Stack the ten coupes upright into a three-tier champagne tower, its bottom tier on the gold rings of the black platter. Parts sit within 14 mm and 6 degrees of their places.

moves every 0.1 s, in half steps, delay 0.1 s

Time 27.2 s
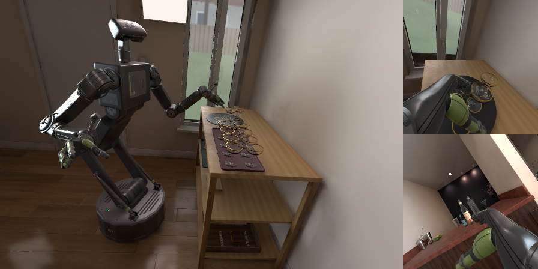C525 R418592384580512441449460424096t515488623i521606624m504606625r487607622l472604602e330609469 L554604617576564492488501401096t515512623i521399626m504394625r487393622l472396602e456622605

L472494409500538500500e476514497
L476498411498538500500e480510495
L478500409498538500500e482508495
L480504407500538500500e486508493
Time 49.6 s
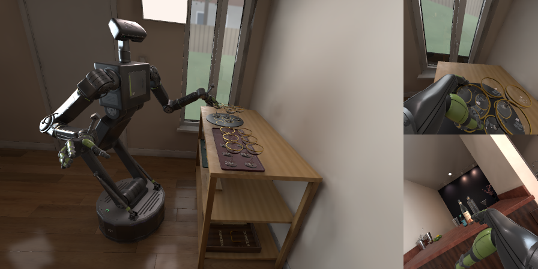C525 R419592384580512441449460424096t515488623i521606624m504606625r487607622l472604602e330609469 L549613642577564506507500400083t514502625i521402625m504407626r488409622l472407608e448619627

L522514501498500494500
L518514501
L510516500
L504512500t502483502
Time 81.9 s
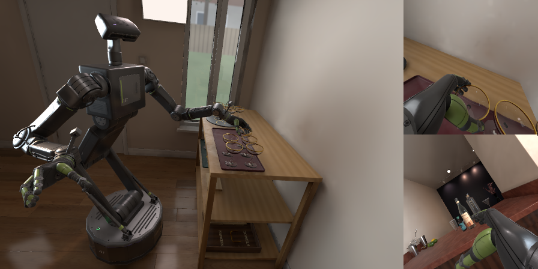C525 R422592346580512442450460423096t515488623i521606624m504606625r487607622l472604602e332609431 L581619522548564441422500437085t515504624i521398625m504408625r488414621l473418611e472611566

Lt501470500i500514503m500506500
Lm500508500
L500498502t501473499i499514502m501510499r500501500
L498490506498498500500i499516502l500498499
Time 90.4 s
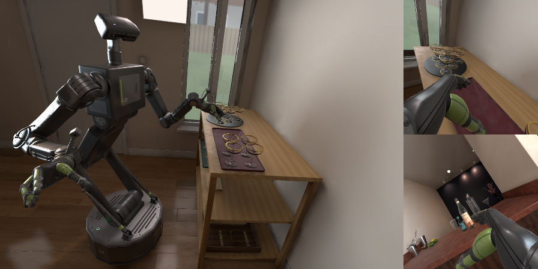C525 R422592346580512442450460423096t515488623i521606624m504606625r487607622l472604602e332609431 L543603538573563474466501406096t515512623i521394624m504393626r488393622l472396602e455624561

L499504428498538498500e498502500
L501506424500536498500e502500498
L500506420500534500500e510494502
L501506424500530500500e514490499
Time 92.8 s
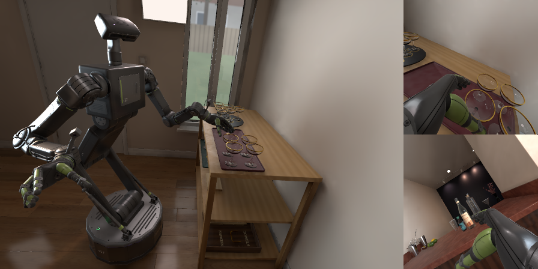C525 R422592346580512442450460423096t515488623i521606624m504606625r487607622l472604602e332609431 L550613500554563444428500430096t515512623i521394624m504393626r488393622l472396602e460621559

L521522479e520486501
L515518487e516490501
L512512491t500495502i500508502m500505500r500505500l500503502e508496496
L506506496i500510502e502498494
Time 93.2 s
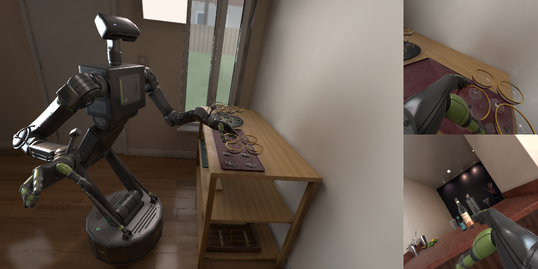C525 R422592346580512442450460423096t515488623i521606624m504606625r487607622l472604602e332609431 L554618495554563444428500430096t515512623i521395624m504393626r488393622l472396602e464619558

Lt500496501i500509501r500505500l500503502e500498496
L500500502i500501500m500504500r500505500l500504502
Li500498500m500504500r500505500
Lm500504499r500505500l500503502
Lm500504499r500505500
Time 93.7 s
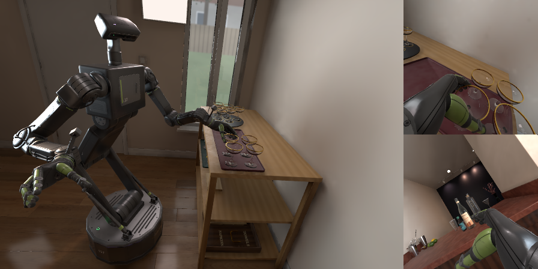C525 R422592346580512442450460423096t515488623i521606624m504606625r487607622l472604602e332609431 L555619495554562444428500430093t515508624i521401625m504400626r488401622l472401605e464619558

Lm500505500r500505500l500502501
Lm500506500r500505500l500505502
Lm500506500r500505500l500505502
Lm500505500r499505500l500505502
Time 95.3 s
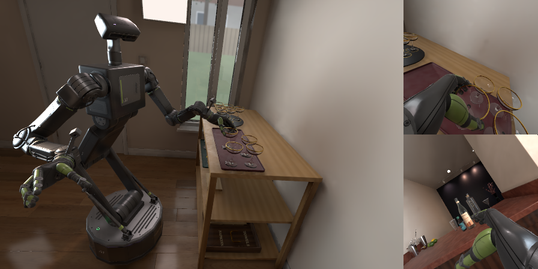C525 R422592346580512442450460423096t515488623i521606624m504606625r487607622l472604602e332609431 L552608500556563445430500429082t515502625i521402626m504408625r488411622l472409609e466617560

L504450596500490500500e506488550
L509456602500490500500e504486552
L511460604500490500500t502478502e502486554
L511464604500488500500e500486552
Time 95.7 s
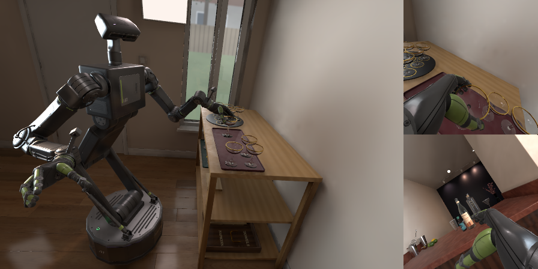C525 R422592346580512442450460423096t515488623i521606624m504606625r487607622l472604602e332609431 L553598520559563449435500424082t514502625i521402626m504408625r488411622l472409609e467614570

L511468604500486500500e498484550
L513470606500486500500e496484550
L513472606500486500500e496482548
L513474606502484500500e494482546
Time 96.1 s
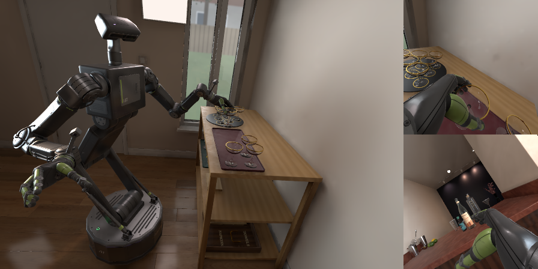C525 R422592346580512442450460423096t515488623i521606624m504606625r487607622l472604602e332609431 L556591543564563455443499418082t515502625i521402626m504408625r488411622l472409609e467611582

L515474605502484500500e494480544
L515476605500484500500e494480542
L515478605500484500500t503478501m500510499e492482538
L515480605500484500500e492482536
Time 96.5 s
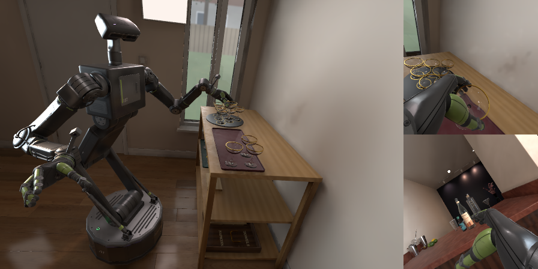C525 R422592347580512442450460423096t515488623i521606624m504606625r487607622l472604602e332609431 L560586566568563463452500412082t515502625i521402626m504408625r488411622l472409609e466607591

L517482605500484498500e494480534
L517484605500484500500e493480532
L517484605500486500500e497478530
L517484605500486500500e497476528
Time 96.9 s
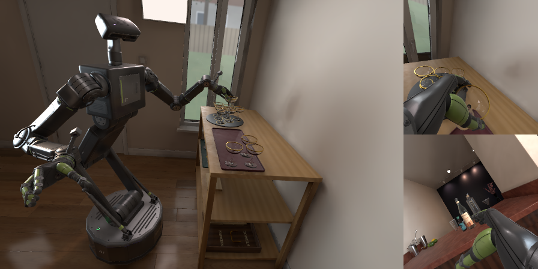C525 R422592347580512442450460423096t515488623i521606624m504606625r487607622l472604602e332609431 L564583590572563471463500407081t516502625i521402626m503409625r488411622l472409609e464603599

L517488605502486500500e499476526
L519488605502486498500e501474524
L519494605500486500500t500478502e503474522
L521496605500488500500e505472520
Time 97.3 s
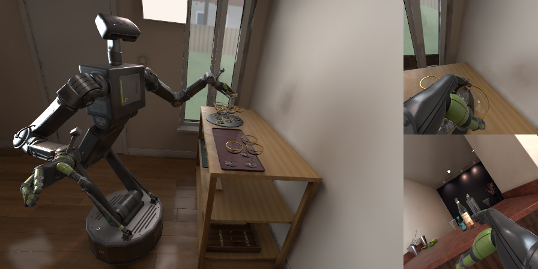C525 R422592347580512442450460423096t515488623i521606624m504606625r487607622l472604602e332609431 L568580613575563478472500404081t516502625i521402626m503409625r488411622l472409609e464597605

L521500603500490500500e507470516
L520504597500490498500e509470514
L520506587502492498500
L515510561502494500500
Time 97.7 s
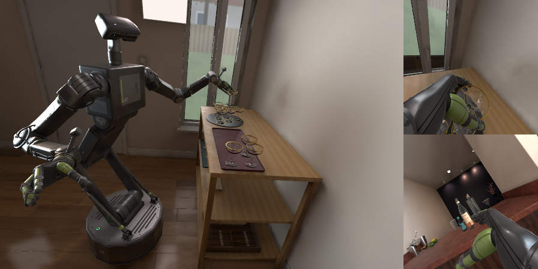C525 R422592347580512442450460423096t515488623i521606624m504606625r487607622l472604602e332609431 L572581633576563483478499402082t515503625i521403626m503409625r488411622l472409609e466591608

L510506536
L505502512
hold
hold
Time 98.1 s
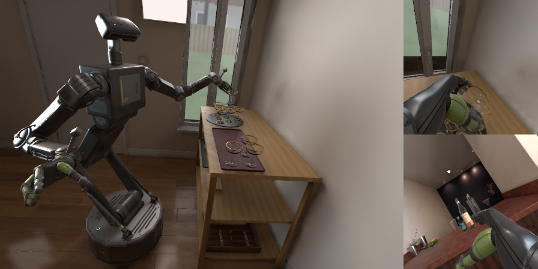C525 R422592347580512442450460423096t515488623i521606624m504606625r487607622l472604602e332609431 L575583646576563486482500402082t515503625i521403626m503409625r488411622l472409609e468587609

hold
hold
L500496496
L500496492
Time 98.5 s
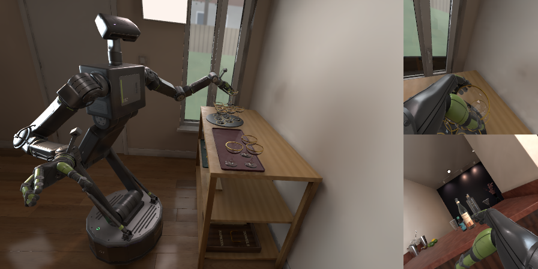C525 R422592347580512442450460423096t515488623i521606624m504606625r487607622l472604602e332609431 L575583646577563486482500402082t515503625i521403626m503409625r488411622l472409609e468587609

hold
L498496496
hold
hold
L504500498
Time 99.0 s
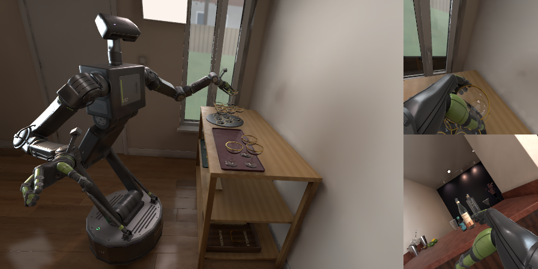C525 R422592347580512442450460423096t515488623i521606624m504606625r487607622l472604602e332609431 L575583645577563486482500402082t515503625i521403626m503409625r488411622l472409609e468588609

L512504499
L522510499498500500500
L526516499m501509500
L522518499t500478502
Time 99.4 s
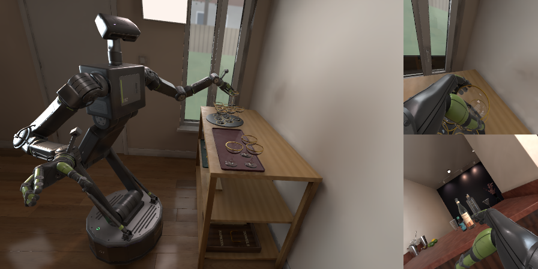C525 R422592347580512442450460423096t515488623i521606624m504606625r487607622l472604602e332609431 L579585645576563485482499402082t515503625i521403626m503409625r488411622l472409609e470587607

L512518499
L504514498
L500508498t501484501i499510501m501507499
L498504500t501495501i500504501m500503500
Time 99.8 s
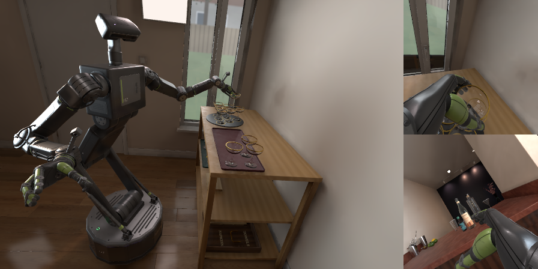C525 R422592347580512442450460423096t515488623i521606624m504606625r487607622l472604602e332609431 L581589645577563485482499402082t515503625i521403626m504409626r488411622l472409609e472587605

L498504498t500501500i500499500m500499500r500499500l500499500
Lt499503500i500500501m500496500r500496500l500497499
L500502498t499504499i499496500m500494500r500494500l500495498
Lt499505499i499494499m500485500r500487500l500487494
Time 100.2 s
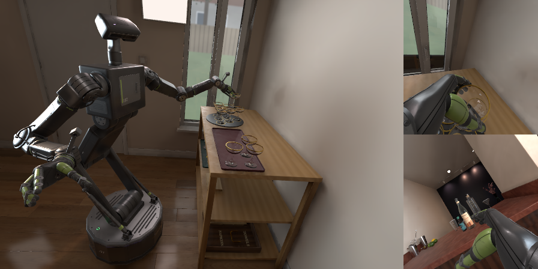C525 R422592347580512442450460423096t515488623i521606624m504606625r487607622l472604602e332609431 L581589645577563485482499402089t516507625i522399626m504406626r488408622l472408608e471587605

Lt499505498i499495498m500488499
Lt499505498i499496498m500492499
Lr500495500
Lt501502500r500496500l499498499
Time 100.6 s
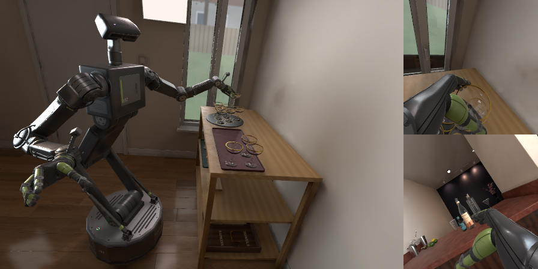C525 R422592347580512442450460423096t515488623i521606624m504606625r487607622l472604602e332609431 L581590645576563485482499402096t515513623i521396625m504393625r488397622l473397603e471587605

Lt500500501
Li500496498
L498496498
L490490500t500499500i500495498
L478480503
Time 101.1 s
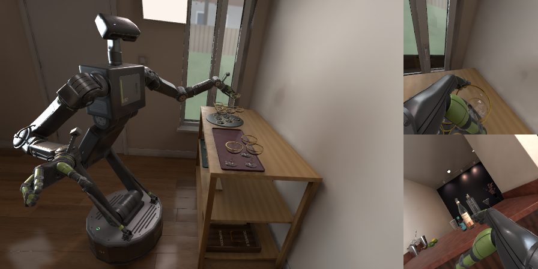C525 R422592347580512442450460423096t515488623i521606624m504606625r487607622l472604602e332609431 L581590645576563485482499402096t515513623i521396625m504393625r488393622l472395602e471587605

L460464506i501497499
L444452505i501499500
L438448495500504500500
L441450475500510500500
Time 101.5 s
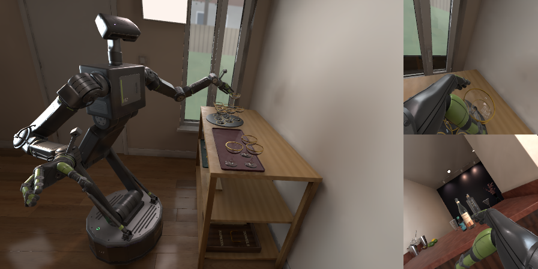C525 R422592347580512442450460423096t515488623i521606624m504606625r487607622l472604602e332609431 L575585646577563486482499402096t515512623i521394624m504393625r488393622l472395602e466588610

L451460444500514500500i500501500e467514518
L464474418500516500500e474518507
L478488401500518500500
L487496396500520500500
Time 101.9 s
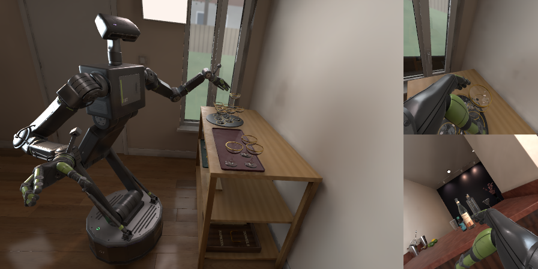C525 R422592347580512442450460423096t515488623i521606624m504606625r487607622l472604602e332609431 L563576638576562480475499403096t515512623i521394624m504393625r488393622l472395602e459592613

L497504394498522500500
L501508394498524500500
L505512396500526500500
L507514398500526500500e505512486
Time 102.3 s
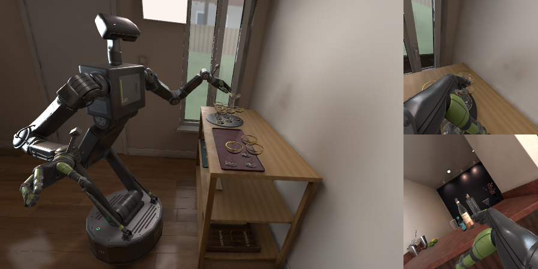C525 R422592347580512442450460423096t515488623i521606624m504606625r487607622l472604602e332609431 L561576613571562468459499409096t515512623i521395624m504393625r488393622l472395602e459597609

L509516397500526500500
L511518397500528500500
L513522397500528500500
L515522399500528500500
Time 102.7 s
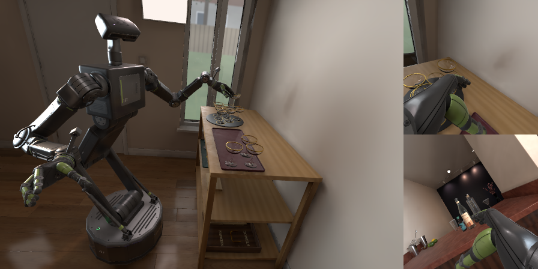C525 R422592347580512442450460423096t515488623i521606624m504606625r487607622l472604602e332609431 L562580591564562454442499418096t515512623i521395624m504393625r488393622l472395602e461600605

L518524401500526500500
L518526403500526500500
L518526401500526500500
L518526401500526498500
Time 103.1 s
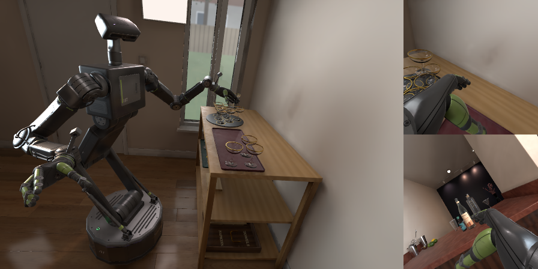C525 R422592347580512442450460423096t515488623i521606624m504606625r487607622l472604602e332609431 L566586569553563443427499431096t515512623i521395624m504393625r488393622l472395602e465603598

L520530403500526500500
L520530403500524500500
L520530405500522500500
L522532405500522500500e522502459
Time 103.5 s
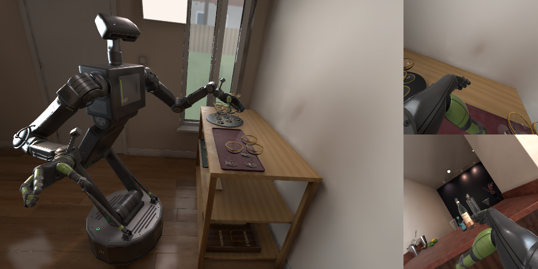C525 R422592347580512442450460423096t515488623i521606624m504606625r487607622l472604602e332609431 L569591549543563435417500445096t515512623i521395624m504393625r488393622l472395602e469605589

L522534405498520498500
L522534407498518498500
L520532413500516500500
L517530423500512500500
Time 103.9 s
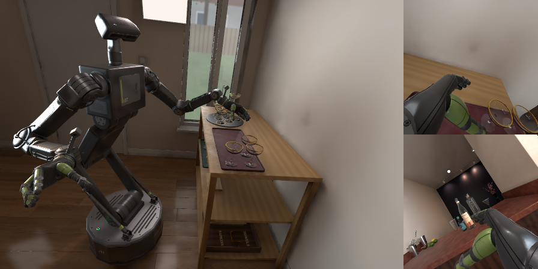C525 R422592346580512442450460423096t515488623i521606624m504606625r487607622l472604602e332609431 L574600526531562428408500460096t515512623i521395624m504393625r488393622l472395602e474606579

L512522445500508500500
L507512468
L501504488
L500500498
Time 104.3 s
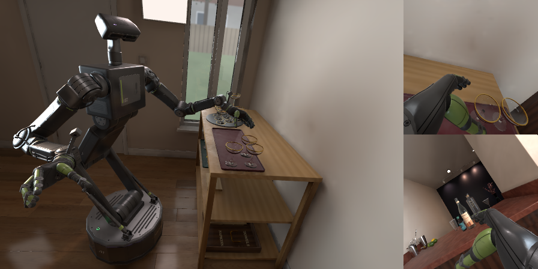C525 R422592346580512442450460423096t515488623i521606624m504606625r487607622l472604602e332609431 L576605513526563426406499467096t515512623i521395624m504393625r488393622l472395602e477605571

hold
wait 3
L498498504
L498498506
L498498506
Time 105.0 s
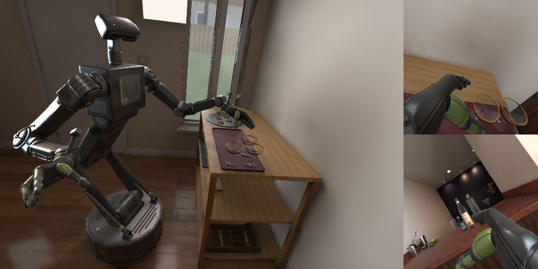C525 R422592346580512442450460423096t515488623i521606624m504606625r487607622l472604602e332609431 L576605512526562426406500466096t515512623i521395624m504393625r488393622l472395602e477605571

hold
hold
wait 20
L502504494
L503512484
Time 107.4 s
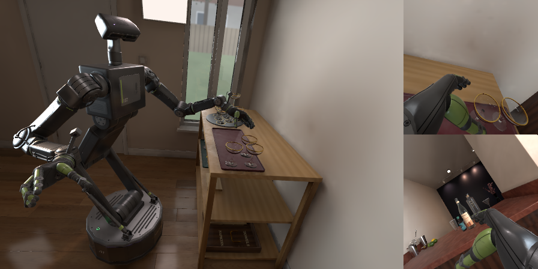C525 R422592346580512442450460423096t515488623i521606624m504606625r487607622l472604602e332609431 L576605513526562426406500466096t515512623i521395624m504393625r488393622l472395602e477605571

L509524470500502498500
L514534457
L516538453
L516536455
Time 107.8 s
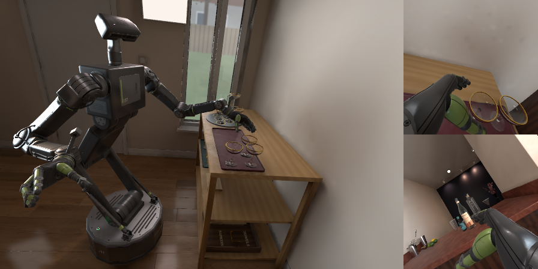C525 R422592346580512442450460423096t515488623i521606624m504606625r487607622l472604602e332609431 L578609508526562426405500467096t515512623i521395624m504393625r488393622l472395602e478606566

L512530463
L509524472
L507518480
L505512488t500490502i500508502m500506501r500505500l500504502
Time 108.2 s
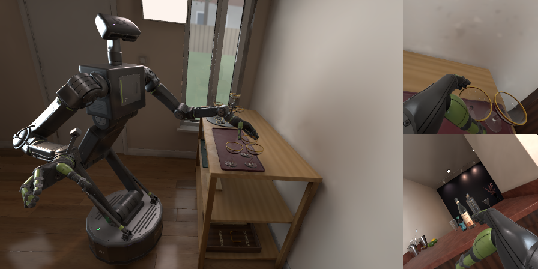C525 R422592346580512442450460423096t515488623i521606624m504606625r487607622l472604602e332609431 L581617499526562426405500468096t515512623i521395624m504393625r488393622l472395602e479605559

L502504494t500489501i500510501m500506500
L500500498t500490501r500505500
Lt500499501i499500500m500504500r500505500
Lm500505500r500505500
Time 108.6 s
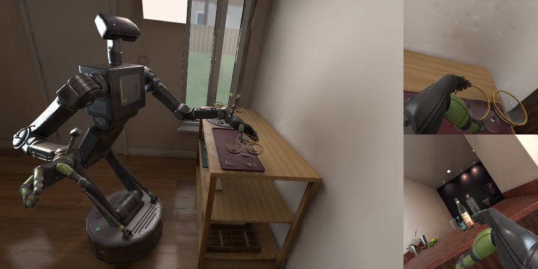C525 R422592346580512442450460423096t515488623i521606624m504606625r487607622l472604602e332609431 L582619496526562426405500467088t515504624i521403625m504399625r488398622l472399604e479605557

Lm500505500r500505500
Li500501500m500505500r500505500l500496498
Lt499500500m500505500r500505500
Lm500505500r500505500
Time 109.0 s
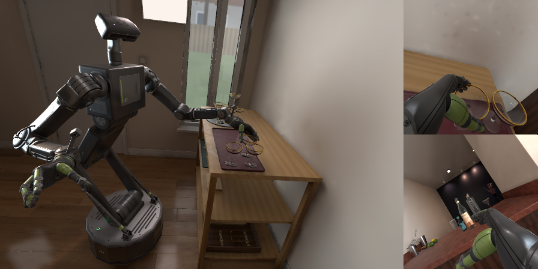C525 R422592346580512442450460423096t515488623i521606624m504606625r487607622l472604602e332609431 L582619496526562426405500467089t515506624i521399625m504404625r488404622l472398604e479605557

Lm500505500r500505500
Lt500499500i500503501m501500500r500503500
Lt500490502i500507502m500502500
Lt500479503i500512502m500504500l500501501
Lt501472502i499515502m500507500
